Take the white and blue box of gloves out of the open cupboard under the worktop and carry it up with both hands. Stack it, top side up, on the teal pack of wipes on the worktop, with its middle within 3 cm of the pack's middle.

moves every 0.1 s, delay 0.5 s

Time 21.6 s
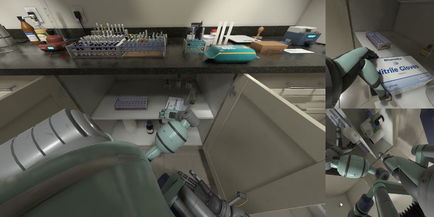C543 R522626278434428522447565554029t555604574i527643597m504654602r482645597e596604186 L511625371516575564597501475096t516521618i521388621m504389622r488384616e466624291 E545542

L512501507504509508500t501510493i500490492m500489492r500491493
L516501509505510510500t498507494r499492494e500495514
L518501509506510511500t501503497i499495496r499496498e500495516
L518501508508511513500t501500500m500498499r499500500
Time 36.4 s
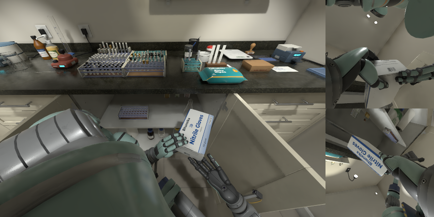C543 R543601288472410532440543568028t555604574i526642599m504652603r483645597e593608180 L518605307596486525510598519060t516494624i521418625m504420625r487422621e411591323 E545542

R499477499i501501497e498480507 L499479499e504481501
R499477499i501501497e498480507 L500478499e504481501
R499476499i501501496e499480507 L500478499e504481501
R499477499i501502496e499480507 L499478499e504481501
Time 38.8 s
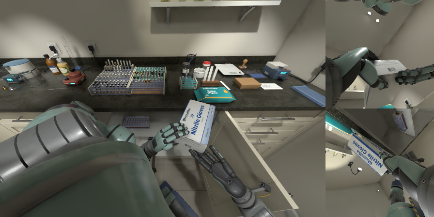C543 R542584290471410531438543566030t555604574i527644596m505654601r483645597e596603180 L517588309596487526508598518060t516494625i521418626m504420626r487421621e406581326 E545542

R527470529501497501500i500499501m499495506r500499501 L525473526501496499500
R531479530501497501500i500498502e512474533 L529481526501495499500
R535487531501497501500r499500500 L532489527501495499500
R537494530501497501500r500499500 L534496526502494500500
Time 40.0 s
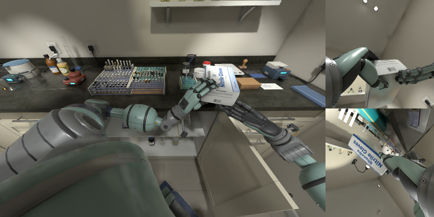C543 R572557322467409526431542558030t555604574i527644596m504654601r482644597e610580210 L545561337590486542506598519060t516493625i521418626m504419626r487421621e421583334 E545542

R515506501 L516509497501491500500
R511505500501499501500 L512508497501493500500
R507505499 L508508498501494501500
R503505499501499502500m499496504 L505508499501495501500
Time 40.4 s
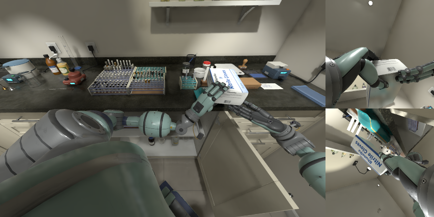C543 R588564330466410525429543556029t555604574i527643597m504653602r482644597e607576221 L560568343582486556503598520060t516493625i521418626m504419625r487421621e436595331 E545542

R500507499i500498502 L502510499
R498508498 L500511500502499500500
R496507497 L499511501
R496506497i500498503 L499510501
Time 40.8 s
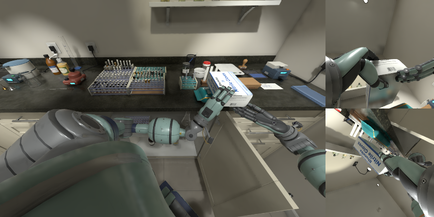C543 R595568332465410524428543554029t555604574i526643597m505653602r482644597e604576227 L567572343574486565501598520060t516493625i521418626m504419625r487421621e447603327 E545542

R495505497500499501500m498495505 L498508500
R494502497 L498506500
R495499496m498495505
R495496495501500501500m498495506
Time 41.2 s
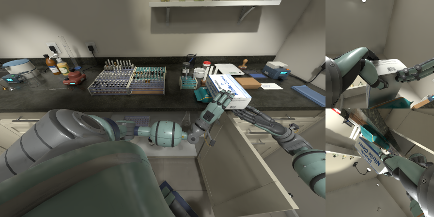C543 R596573332465409524427542554029t555604574i527643597m505653602r482644597e600577231 L568577343572486568500598520060t516493625i521418626m504419625r487421621e449605324 E545542

hold
R496495495i499499502
Rm498495505
Ri500499501
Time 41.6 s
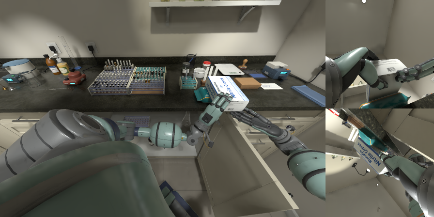C543 R596576333465410524427543553029t555604574i527643597m505653602r482644597e597578235 L568580344572486568500598520059t515493624i522418626m504419625r487421621e449606324 E545542

R495495496500500501500 L499499501
R494496498500501500500i500499500m499496505 L498499504
R494498501499501499500 L498499507
R493500502498502499500i499499501m499496504 L497498511501499500500
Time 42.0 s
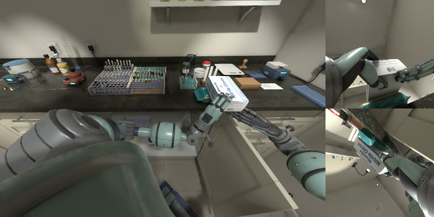C543 R596577333465409524427542553029t555604574i527644597m504653602r482644597e597579235 L568580344572486568500598521060t515493624i522418626m504419625r487420621e449606324 E545542

R495502498498502498500 L497498514
R500503487498501497500i500501500m499497503 L497497516500499500500
R506501476498500498500m500501499 L498497516500498500500
R511500467498500499500m501504496 L498497515t498470496m499507499r501505499
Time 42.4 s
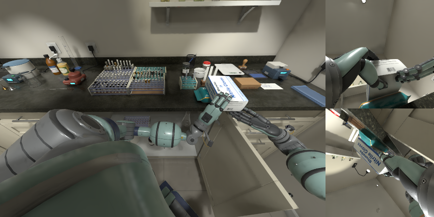C543 R595577334464410524428543554029t555604574i527643597m504653603r482644597e597578235 L567581345572486568500598521059t514493624i522418626m504419625r487420621e449605325 E545542

R513498464499500499500 L498497513
R513495464m501503497e514496477 L497498509501499501500
R509495471 L498498506e508496505
R504496484 Lt499469496e509497504
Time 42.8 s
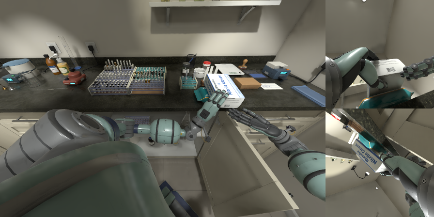C543 R596579333462412528430547554027t555604574i526644597m503649607r482644597e598578234 L567580351571486568500598520059t514493624i522418626m504419625r487420621e449604326 E545542

L499498500
hold
hold
hold
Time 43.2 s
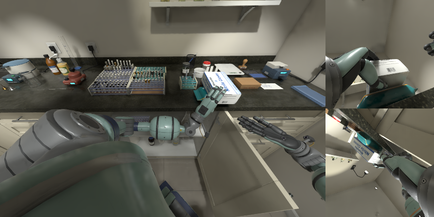C543 R602578320461413529431549553029t555604574i527644597m504653602r482644597e607578218 L566580357571486569499598521060t514493624i522418626m504419625r487421621e448602328 E545542

hold
R499498497 L499498498t500469496
hold
L498498498
